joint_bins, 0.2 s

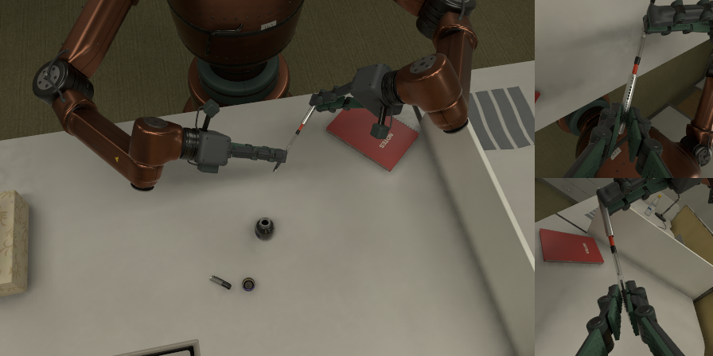R joints 66 51 -39 82 -57 61 -107, 667 -15 233, 5 91 -41, 67 27 69, 9. L joints 89 51 -53 64 -50 108 17, 589 100 289, -46 -54 -71, -27 -67 69, 11. Torso joints 246. Camera 1187 -152 1138, -46 11 -88, 19 98 2

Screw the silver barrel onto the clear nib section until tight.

128 128 128 128 128 128 128 16 131 119 124 116 125 128 123 17 128
